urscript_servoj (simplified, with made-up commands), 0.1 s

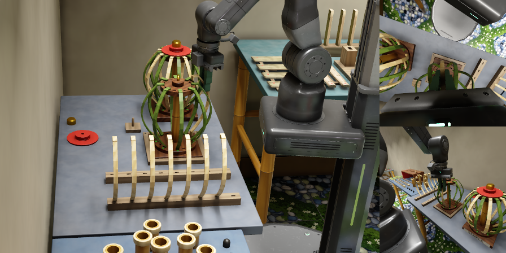R joints -19 18 119 -1 43 167, 363 36 958, 1 -1 -100, -54 84 -1, 10. Torso joints 471. Base. Camera 410 1807 1742, 0 -89 -46, -100 -2 5
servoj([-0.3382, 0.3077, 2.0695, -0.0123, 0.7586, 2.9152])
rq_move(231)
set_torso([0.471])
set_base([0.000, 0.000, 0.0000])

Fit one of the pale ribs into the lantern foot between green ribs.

servoj([-0.3416, 0.3190, 2.0578, -0.0118, 0.7584, 2.9181])
rq_move(254)
set_base([0.000, 0.000, 0.0001])
